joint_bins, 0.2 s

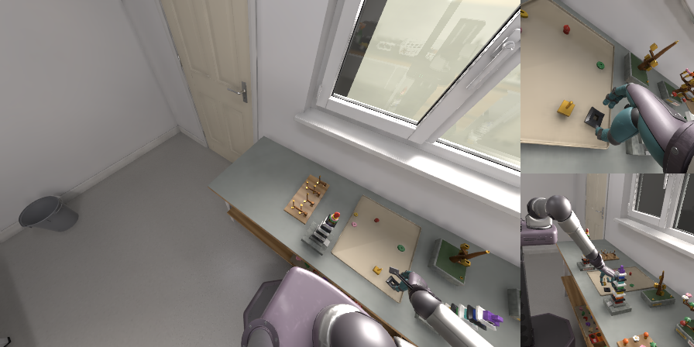R joints 81 81 41 113 16 -32 -78, 420 -234 55, 0 0 -100, 95 -31 0, 48, tips 15 15 124, 23 78 125, 7 79 125, -10 40 66, -21 39 60. Torso joints 775. Base. Camera 0 197 933, 48 37 -80, 61 -79 0

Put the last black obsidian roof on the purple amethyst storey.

127 136 126 122 123 127 129 129 128 128 128 128 128 128 128 128 128 128 128 128 128 128 128 128 128 128 128
